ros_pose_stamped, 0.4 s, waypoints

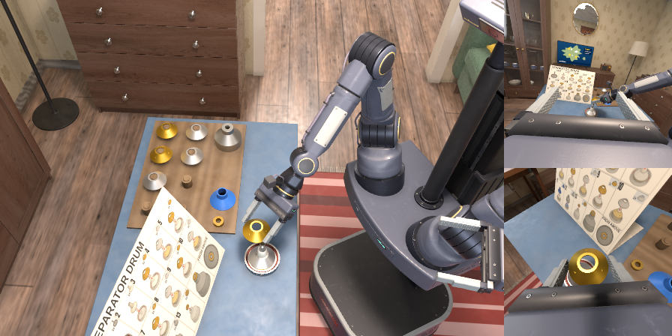R 539 -58 128, 71 22 -67, 30 -95 0, 75. L 300 288 412, 77 -64 -7, -63 -77 8, 110. Base. Camera 816 534 1213, -25 -57 -78, -91 41 0
right_pose: {position: {x: 0.5390, y: -0.0583, z: 0.1275}, orientation: {x: -0.904, y: -0.141, z: -0.400, w: 0.061}}
right_gripper: {position: 0.0746}
left_pose: {position: {x: 0.3000, y: 0.2879, z: 0.4120}, orientation: {x: 0.697, y: -0.220, z: 0.631, w: 0.259}}
left_gripper: {position: 0.1100}
base: {forward: 0.0000, left: 0.0000, turn_left: 0.000}

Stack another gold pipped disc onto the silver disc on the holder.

right_pose: {position: {x: 0.5233, y: -0.0318, z: 0.1233}, orientation: {x: -0.903, y: -0.159, z: -0.394, w: 0.067}}
right_gripper: {position: 0.0638}
left_pose: {position: {x: 0.2998, y: 0.2882, z: 0.4120}, orientation: {x: 0.697, y: -0.220, z: 0.632, w: 0.259}}
